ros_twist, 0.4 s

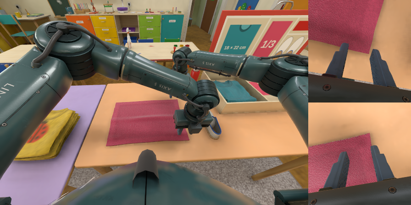R 550 -139 53, 1 0 -100, 1 -100 0, 37. L 334 -139 53, 10 0 -100, 1 -100 0, 37. Base. Head -3 45. Camera 110 -4 446, 71 -4 -71, -5 -100 0

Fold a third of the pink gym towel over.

right_twist: {linear: {x: -0.008, y: 0.009, z: -0.062}, angular: {x: 0.00, y: 0.00, z: 0.02}}
right_gripper: {position: 0.037}
left_twist: {linear: {x: 0.002, y: 0.007, z: -0.061}, angular: {x: 0.00, y: -0.02, z: 0.02}}
left_gripper: {position: 0.037}
cmd_vel: {linear: {x: 0.000, y: 0.000}, angular: {z: 0.000}}
head: {pan: 0.00, tilt: 0.00}
